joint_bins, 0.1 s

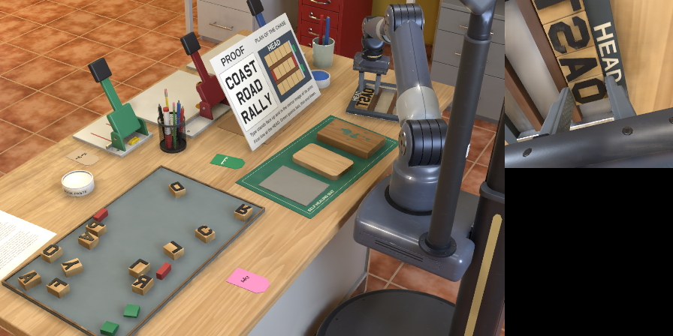R joints 52 64 46 0 69 -156, 438 -491 34, -1 0 -100, 97 24 -1, 41. Torso joints 445. Base. Camera -419 1493 1189, 46 -68 -57, -83 -56 0

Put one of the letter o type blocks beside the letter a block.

128 128 128 127 128 128 118 128 128 128 128
